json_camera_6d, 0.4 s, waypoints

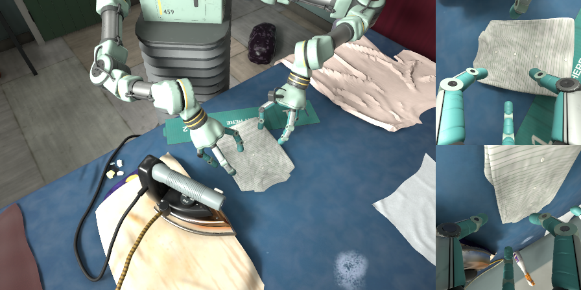R 30 44 855, 53 68 50, 80 -21 -56, 82, tips 0 -48 146, 42 24 146, -43 25 146. L 176 -39 919, -29 85 43, -89 -41 20, 82, tips 0 49 147, 42 -24 147, -43 -24 147. Base. Camera 780, -1 -60 -80
{"right": {"position": [0.030, 0.044, 0.855], "rotation": [0.283, -0.699, 0.657, 0.800, -0.206, -0.563], "gripper": 0.082, "thumb": [0.000, -0.048, 0.146], "index": [0.042, 0.024, 0.146], "middle": [-0.043, 0.025, 0.146]}, "left": {"position": [0.176, -0.039, 0.919], "rotation": [-0.350, 0.323, -0.880, -0.889, -0.409, 0.204], "gripper": 0.082, "thumb": [0.000, 0.049, 0.147], "index": [0.042, -0.024, 0.147], "middle": [-0.043, -0.024, 0.147]}, "base": [0.000, 0.000, 0.000]}

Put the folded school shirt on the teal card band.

{"right": {"position": [0.040, 0.052, 0.874], "rotation": [0.283, -0.699, 0.657, 0.800, -0.206, -0.563], "gripper": 0.083, "thumb": [0.000, -0.048, 0.146], "index": [0.043, 0.025, 0.146], "middle": [-0.043, 0.025, 0.146]}, "left": {"position": [0.167, -0.023, 0.932], "rotation": [-0.352, 0.318, -0.881, -0.887, -0.414, 0.205], "gripper": 0.082, "thumb": [0.000, 0.049, 0.147], "index": [0.042, -0.025, 0.147], "middle": [-0.043, -0.024, 0.147]}, "base": [0.000, 0.000, 0.000]}
